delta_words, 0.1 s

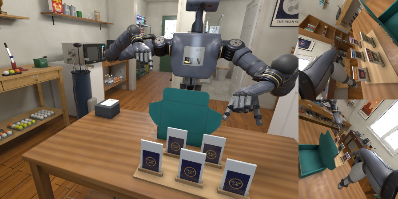R -10 139 791, 9 98 -19, 39 -21 -90, 72, tips 15 -12 123, 15 105 124, 6 44 75, -10 40 66, -22 39 60. L 315 240 481, -12 93 -36, 99 12 -3, 70, tips 15 11 123, 16 -105 124, 6 -43 74, -10 -40 66, -22 -39 60. Base. Camera 477, 1 35 94, 100 -3 0

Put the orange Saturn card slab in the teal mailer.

R right 0 tipaway 0 close 1t500500500i500500500m500500500r500500500l501500500 L left 13 down 21 near 38 tipnear 4 cw 6 tipright 2 close 1t500500500i500500500m500500500r500500500l501500500 B500500500
